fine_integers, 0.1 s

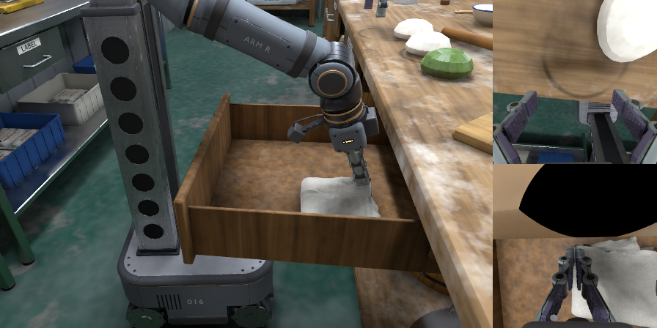R 373 -337 681, 36 14 -92, -17 -96 -21, 2. L 532 216 854, 0 0 -100, 0 -100 0, 106. Camera 164 -908 1079, 0 84 -54, 100 -1 -3
37282,-33697,68138,-29035,3121,-5156,210,53205,21624,85444,-31393,9,33,10600

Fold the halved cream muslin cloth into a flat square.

37291,-33613,68131,-29298,3076,-5225,3,53198,21640,85436,-31404,21,20,10600
